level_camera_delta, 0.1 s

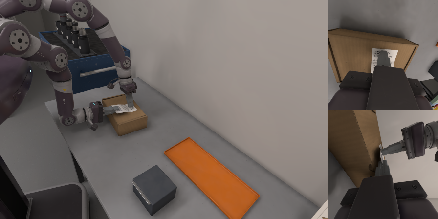R -190 591 780, 84 12 54, 11 -99 6, 0. L -124 592 835, 18 97 -14, 52 -21 -83, 0. Base. Camera 683, 6 59 81, 100 -9 0

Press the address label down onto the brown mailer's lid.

R500500500500500500499 L500504499 B500500500
